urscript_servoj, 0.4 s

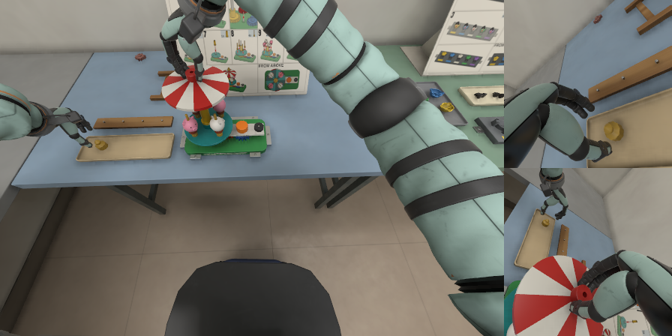R joints 98 16 -37 80 97 -105 44, 542 130 213, 1 -1 -100, 47 89 0, 18, tips 12 22 105, 20 53 105, 5 54 105. L joints 17 90 -3 118 79 -87 94, 503 447 60, 0 0 -100, -86 -50 0, 46, tips 13 -10 104, 20 -69 106, 5 -69 105. Torso joints 134. Base. Head 1 46. Camera 213 4 439, 47 1 -88, 2 -100 0
servoj([1.7141, 0.2825, -0.6513, 1.4031, 1.7000, -1.8406, 0.7708]) # right
rq_move(197) # right
set_thumb([0.012, 0.022, 0.105]) # right
set_index([0.020, 0.053, 0.105]) # right
set_middle([0.005, 0.054, 0.105]) # right
servoj([0.3029, 1.5692, -0.0471, 2.0521, 1.3853, -1.5121, 1.6376]) # left
rq_move(110) # left
set_thumb([0.013, -0.010, 0.104]) # left
set_index([0.020, -0.069, 0.106]) # left
set_middle([0.005, -0.069, 0.105]) # left
set_torso([0.134])
set_base([0.000, 0.000, 0.0000])
set_head([0.0166, 0.8032])

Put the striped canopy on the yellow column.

servoj([1.6334, 0.2785, -0.6775, 1.4441, 1.6273, -1.7889, 0.7437]) # right
rq_move(245) # right
set_thumb([0.014, 0.036, 0.101]) # right
set_index([0.019, 0.046, 0.103]) # right
set_middle([0.005, 0.047, 0.102]) # right
rq_move(109) # left
set_middle([0.005, -0.068, 0.105]) # left
set_base([0.000, 0.000, 0.0001])
